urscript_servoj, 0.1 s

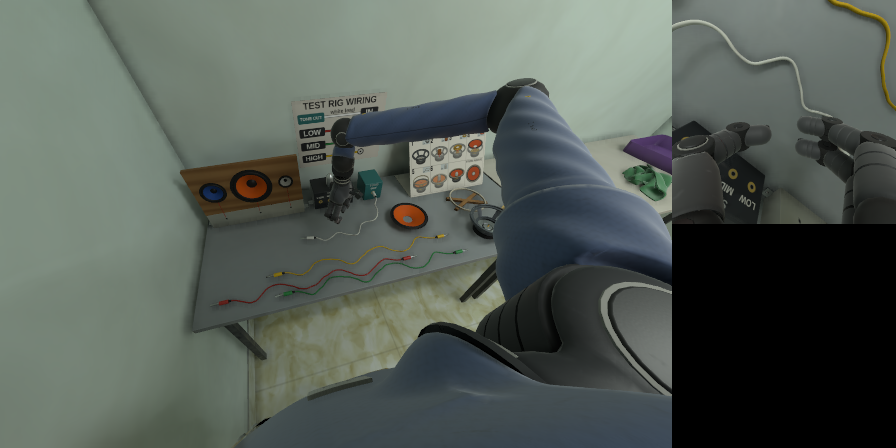R joints 92 51 -107 104 -72 -3 18, 735 -336 73, 2 2 -100, -56 83 1, 29, tips 0 -26 159, 15 24 160, -15 25 160. Torso joints 749. Base. Head -25 48. Camera 129 -40 764, 61 -28 -74, -42 -91 0
servoj([1.5992, 0.8869, -1.8759, 1.8124, -1.2605, -0.0573, 0.3185])
rq_move(207)
set_thumb([0.000, -0.026, 0.159])
set_index([0.015, 0.024, 0.160])
set_middle([-0.015, 0.025, 0.160])
set_torso([0.749])
set_base([0.000, 0.000, 0.0000])
set_head([-0.4311, 0.8310])

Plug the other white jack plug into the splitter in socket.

servoj([1.5911, 0.8420, -1.8699, 1.8369, -1.2571, -0.0641, 0.2291])
set_index([0.015, 0.025, 0.160])
set_base([0.000, 0.000, -0.0002])
set_head([-0.4285, 0.8308])
